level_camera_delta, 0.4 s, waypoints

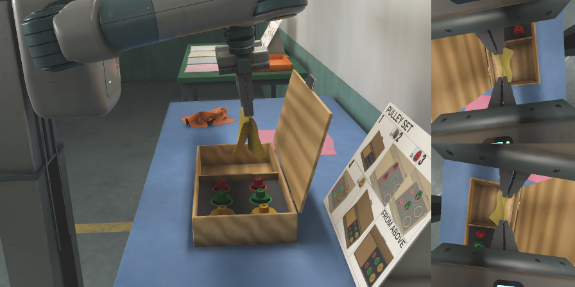R 74 358 1269, 9 99 14, 100 -9 2, 2. L 70 356 1358, 10 99 -14, -99 10 -2, 3. Base. Camera 1379, -1 33 94, 100 4 0

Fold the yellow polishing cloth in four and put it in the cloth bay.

R525520500500500480498 L530520500500500480497 B500500500
